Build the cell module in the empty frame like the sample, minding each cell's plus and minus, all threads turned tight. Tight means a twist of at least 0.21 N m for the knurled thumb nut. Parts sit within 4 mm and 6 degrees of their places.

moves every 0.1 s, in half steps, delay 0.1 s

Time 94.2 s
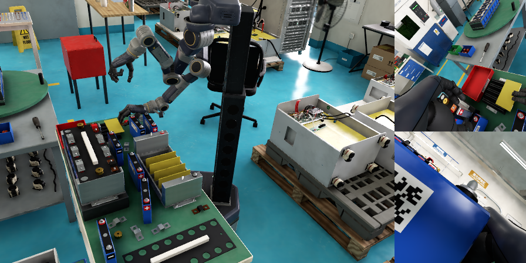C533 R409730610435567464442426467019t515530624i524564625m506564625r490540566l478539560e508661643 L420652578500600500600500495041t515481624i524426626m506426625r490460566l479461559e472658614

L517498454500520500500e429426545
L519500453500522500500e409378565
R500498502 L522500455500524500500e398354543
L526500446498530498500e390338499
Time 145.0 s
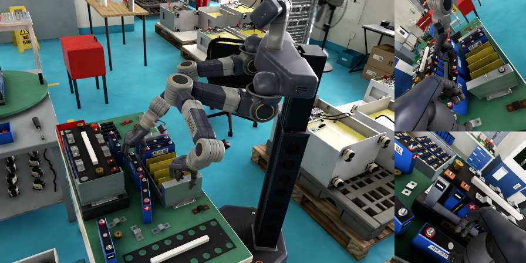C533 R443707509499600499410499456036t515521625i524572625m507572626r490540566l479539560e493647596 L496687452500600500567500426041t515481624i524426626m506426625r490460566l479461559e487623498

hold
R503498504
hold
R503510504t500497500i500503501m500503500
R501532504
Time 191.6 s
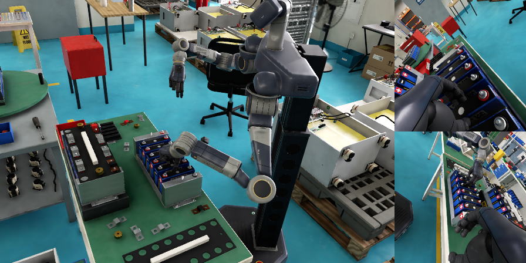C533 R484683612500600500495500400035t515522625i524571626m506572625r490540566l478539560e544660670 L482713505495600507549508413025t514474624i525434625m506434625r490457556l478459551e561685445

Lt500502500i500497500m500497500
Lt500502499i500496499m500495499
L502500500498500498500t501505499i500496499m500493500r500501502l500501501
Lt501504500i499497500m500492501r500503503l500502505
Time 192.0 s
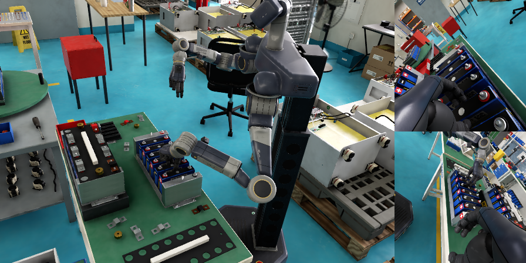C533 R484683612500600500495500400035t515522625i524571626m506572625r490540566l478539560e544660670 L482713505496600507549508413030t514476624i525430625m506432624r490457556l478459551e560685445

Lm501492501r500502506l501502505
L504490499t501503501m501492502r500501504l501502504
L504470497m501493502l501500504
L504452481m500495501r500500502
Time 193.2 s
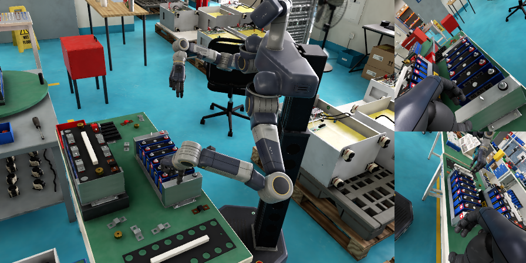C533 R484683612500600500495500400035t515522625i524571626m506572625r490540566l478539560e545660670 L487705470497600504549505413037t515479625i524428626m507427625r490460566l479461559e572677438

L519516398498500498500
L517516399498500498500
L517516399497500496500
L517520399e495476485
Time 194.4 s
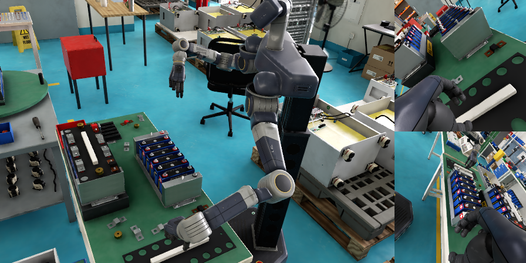C533 R484683612500600500495500400035t515522625i524571626m506572625r490540566l478539560e544660670 L495728421500600501548501412037t515479625i524428626m507428625r490460566l479461559e569673435

hold
hold
L502518500t500497500i500502500m500501500
L502536500t500490498i499505499m499504499r500500499l500499499
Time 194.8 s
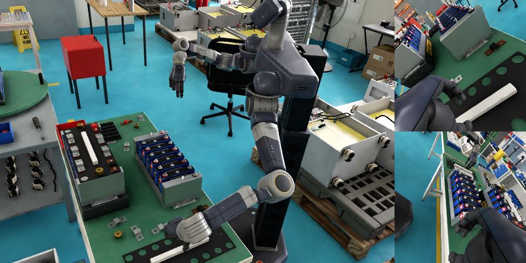C533 R484683612500600500495500400035t515522625i524571626m506572625r490540566l478539560e544660670 L495728421500600501548501412037t515479625i524428626m507428625r490460566l479461559e568674436

L500540502498498502500t500496499i500503499m500502499r499500500l500499500e497510505
L500532502t500501500i501500500m500501500r500500501
L502516502i500498501r500500501l500500501
hold
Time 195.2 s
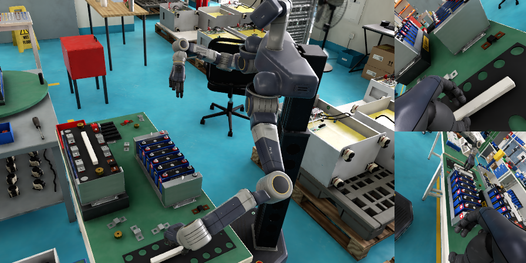C533 R484683612500600500495500400035t515522625i524571626m506572625r490540566l478539560e544660670 L495737421499600500549501413030t515475624i524431625m507430625r490460566l478460559e568675437

hold
L502498500
Lt500496500i500506499m500503500
Lt500495500m500504500
Lt500495500i500506500m500504500
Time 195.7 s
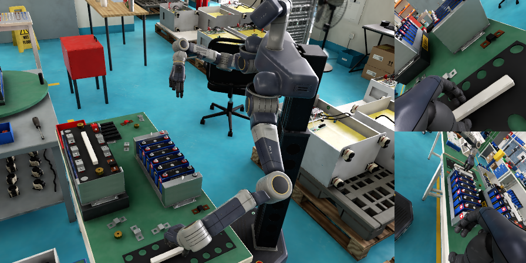C533 R484683612500600500495500400035t515522625i524571626m506572625r490540566l478539560e544660670 L495737421499600500549500413029t515475624i523432625m507431625r490460566l478461560e568675437

Lt500496500i500504500m500504500
Lt500496500i500504500m500504500
Lt500496500i500505500m500504500
Lt500496500i500505500m500504500
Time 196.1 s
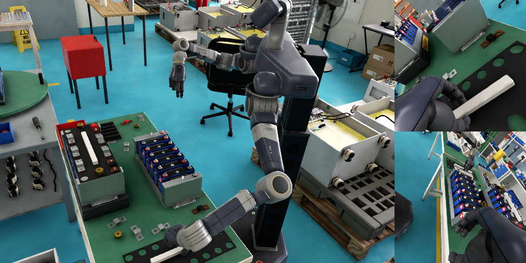C533 R484683612500600500495500400035t515522625i524571626m506572625r490540566l478539560e544660670 L495737421499600500549500413017t515469624i524438625m507437625r490460566l478461560e568675437

Lt500501500i500499500m500504500
Lm500505500
Lt500494498i500504498m500501499
Lt501484496i499509498m499504498r500500497l501500498
Lt502477492i498512496m499507496
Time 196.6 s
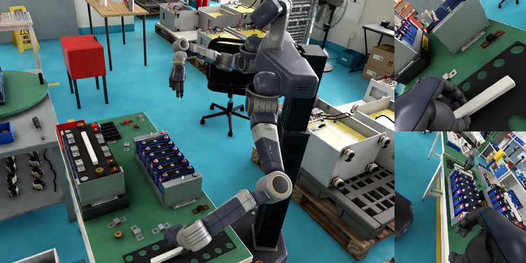C533 R484683612500600500495500400035t515522625i524571626m506572625r490540566l478539560e544660670 L495737421499600500549500413016t515469624i524439625m507439625r490460566l478461560e568675437

Lt502478492i498511497m499508496r500500497l501500497
L500490502i498512496m500509496r500500497l501500497
L500480502r500500497
L502466502t502480493r500500497l500500498
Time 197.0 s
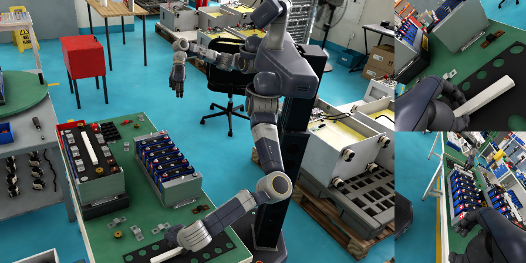C533 R484683612500600500495500400035t515522625i524571626m506572625r490540566l478539560e544660670 L495736421499600500549500413013t515467624i524440625m506439625r490460562l479460556e568675437

L502456502r500500497l500500498
L502454500
L502462502r500499497l500499498
L502478502
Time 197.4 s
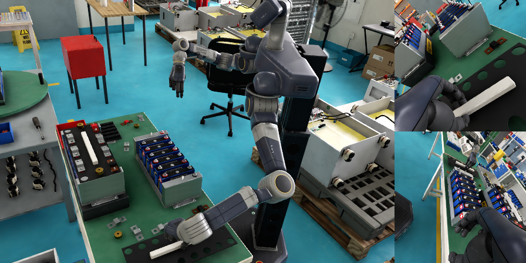C533 R484683612500600500495500400035t515522625i524571626m506572625r490540566l478539560e544660670 L495727421499600500549500413013t515467624i524440625m507439625r490460559l479460554e570673435

hold
Lr499499499l500499498
hold
hold
Lr500499499
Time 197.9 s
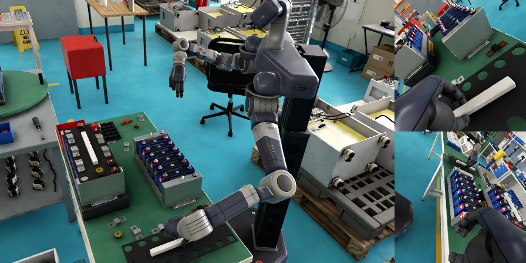C533 R484683612500600500495500400035t515522625i524571626m506572625r490540566l478539560e544660670 L495726421499600500549500413013t515467624i524440625m507439625r490458556l478459551e570673435

L500496502
hold
hold
L502498502
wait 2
L502472502
L500442502e503474485
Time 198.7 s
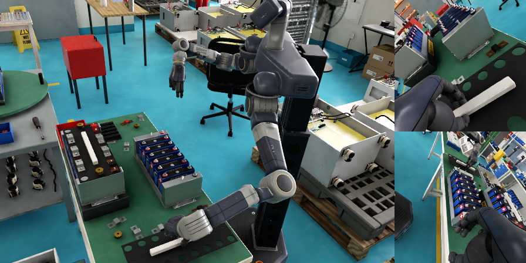C533 R484683612500600500495500400035t515522625i524571626m506572625r490540566l478539560e544660670 L495725422500600500549500413013t515467624i524440625m507439625r490458556l478459551e570673435

L501410504500502500500e504462479
L500390512500506500500e500458478
L494388540500518500500e490458480
L487400570500530500500e474466483
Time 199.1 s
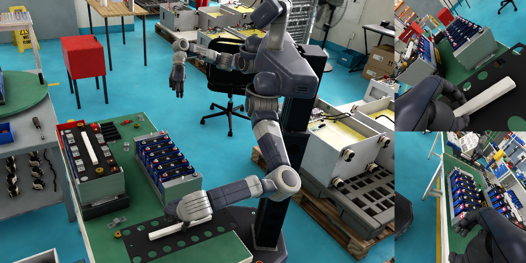C533 R484683611500600500495500400035t515522625i524571626m506572625r490540566l478539560e544660670 L494702425499600500543500410013t515467624i524440625m507439625r490458556l478459551e570663430

L480430596502542498500e461476487
L477458611502548498500e445484490
L476470615502552500500t503480493r500499500e445472488
L478476616502552500500e441462489
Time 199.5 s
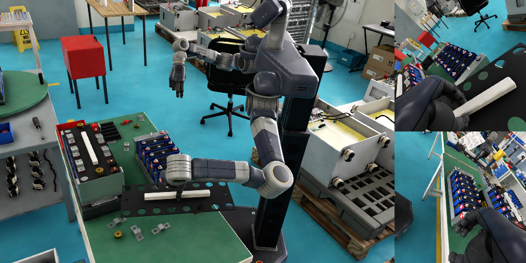C533 R484683612500600500495500400035t515522625i524571626m506572625r490540566l478539560e544660670 L489690448500600500508500400013t515467624i524440625m507439625r490458556l478459551e560658428

L478476616502552500500e427450492
L478476614502552500500e413460503
L476476615500550500500e401474515
L476478617500550500500e395468525
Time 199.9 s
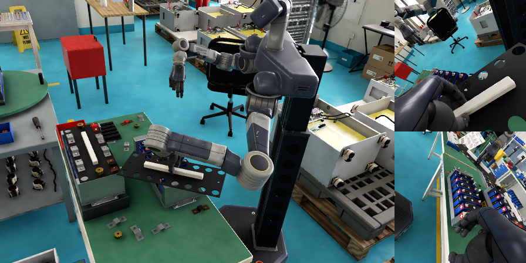C533 R484683612500600500495500400035t515522625i524571626m506572625r490540566l478539560e545660670 L483685474501600500469500405013t515467624i524440625m507439625r490457556l478459551e541649428

L478478616502552500500e389456536
L478476614502552500500e390466550
L478476614500550500500e385476570
L478482614500550500500e392468581
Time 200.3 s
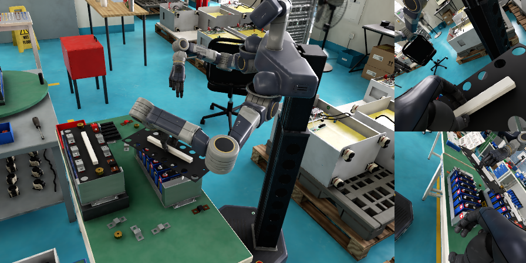C533 R484683612500600500495500400035t515522625i524571626m506572625r490540566l478539560e545660670 L478681497502600500438501422013t515467624i524440625m507439625r490457556l478459551e523643435

L479510608502548500500e403472588
L481542598502544500500e422494589
L488570564500528500500e454524564
L497586527500512500500e479540537
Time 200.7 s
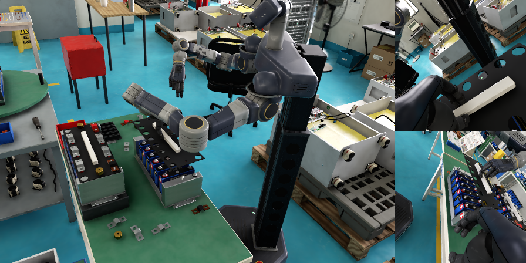C533 R484683612500600500495500400035t515522625i524571626m506572625r490540566l478539560e545660670 L473689520503600499414502449013t515467624i524440625m507439625r490457556l478459551e500640457

L501574506500504502500e495534515
L504550497
L503524495
hold
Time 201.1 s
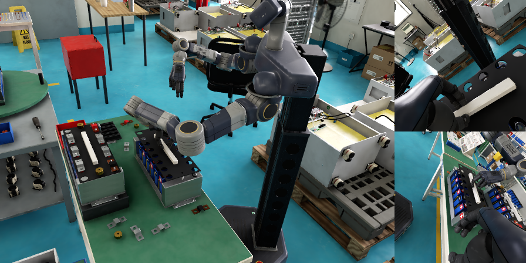C533 R484683612500600500495500400035t515522625i524571626m506572625r490540566l478539560e545660670 L473702521502600499413501450013t516467624i524440625m507439625r490457556l478459551e500646458

L502498500500500500500
hold
L502498500
L502504498502500500500
